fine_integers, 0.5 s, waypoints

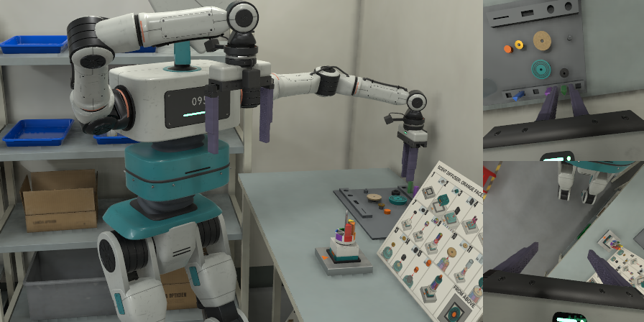R 431 -93 1166, 0 0 -100, 0 100 0, 128. L 270 765 860, 0 0 -100, -87 50 0, 28. Base. Camera 1350 -830 1514, -74 60 -31, 62 78 1
43056,-9267,116575,-1,-31412,8,12800,27039,76543,85969,15747,-27180,-58,2781,0,0,0

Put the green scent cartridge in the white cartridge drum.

43068,-9253,116569,0,-31411,10,12800,27082,76614,83883,15767,-27215,59,681,-1,2,2
